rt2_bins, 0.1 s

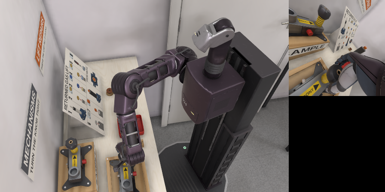R 422 -5 130, -1 -1 -100, 8 -100 1, 60, tips 12 2 105, 20 74 106, 5 75 106, -8 34 49, -18 34 45. Base. Camera 542 494 1190, -25 -57 -78, -91 42 -1

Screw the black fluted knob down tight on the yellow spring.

0 128 128 128 128 128 164 68 128 128 128 129 127 128 128 126 128 128 128 128 128 128 128 128 128 128
